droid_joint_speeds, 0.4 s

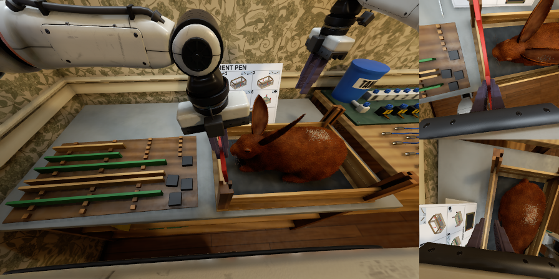R joints 110 31 -112 39 110 -96 -84, 608 -372 1067, 0 0 -100, -100 0 0, 26. L joints 107 15 -92 106 105 -77 -89, 362 -49 1027, 3 -19 -98, 0 -98 19, 9. Torso joints 375. Base. Head -3 50. Camera 147 -4 1340, 64 -3 -76, -5 -100 0

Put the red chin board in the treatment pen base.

[0.00, 0.00, 0.00, 0.00, 0.00, 0.00, 0.00, 0.79, -0.02, 0.03, -0.01, 0.06, -0.03, 0.02, -0.01, 1.00, 0.000, 0.000, 0.000, 0.000, 0.00, 0.00]
